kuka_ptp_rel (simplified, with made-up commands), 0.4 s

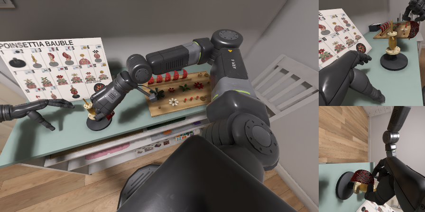R joints 109 57 -104 129 97 -31 -57, 409 -71 947, 57 25 -78, -38 93 2, 12, tips 17 27 106, 18 65 108, 6 44 68, -10 41 61, -22 40 55. L joints 66 20 -41 51 104 -87 -48, 563 85 861, -37 -39 -85, -31 91 -29, 96, tips 15 12 123, 21 -106 124, 4 -106 125, -13 -107 122, -28 -104 102. Torso joints 230. Base. Head -43 49. Camera 100 -53 1308, 40 -44 -80, -67 -74 7

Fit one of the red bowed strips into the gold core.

R: PTP_REL {A1 -4.12, A2 -6.85, A3 2.85, A4 -9.60, A5 5.85, A6 -0.50, A7 -8.15}
R: GRIP(10.7)
L: PTP_REL {A1 -0.05, A2 0.07, A3 0.02, A4 0.18, A5 0.01, A6 0.02, A7 0.08}
